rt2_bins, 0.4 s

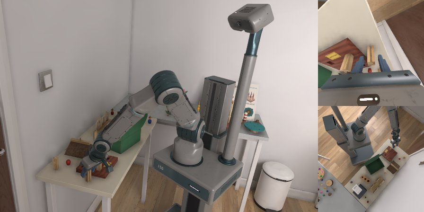R 450 -261 49, 6 -45 -89, 99 13 0, 42. Base. Camera 953 546 758, -71 -60 -37, -67 74 9

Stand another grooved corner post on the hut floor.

0 128 128 127 128 128 128 255 128 128 128
